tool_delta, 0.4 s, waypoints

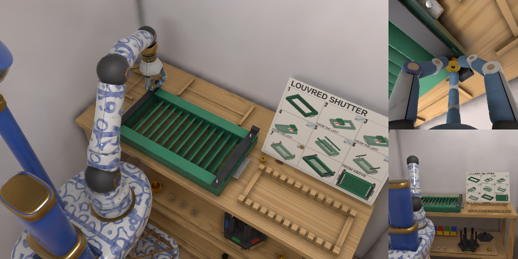R -197 1147 1154, 0 100 0, 31 0 95, 19, tips 0 -17 145, 16 8 146, -14 10 145. Base. Camera 1220, -2 78 63, 100 3 0

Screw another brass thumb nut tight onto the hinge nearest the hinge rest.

R498501500500500613486t500518490i478489486m517485488 B500501500
